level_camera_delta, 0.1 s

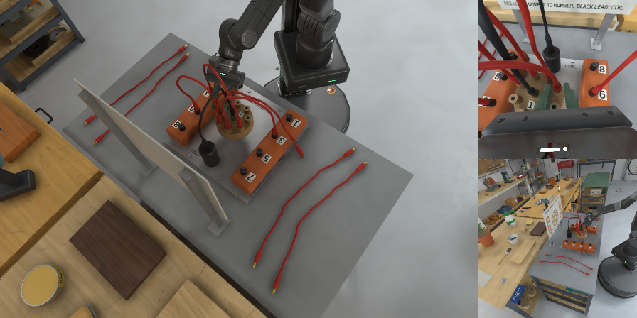R -145 844 582, -29 71 -64, -91 0 41, 25. Base. Camera 981, -9 90 42, 100 10 0

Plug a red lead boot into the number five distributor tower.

R500499500500500500503
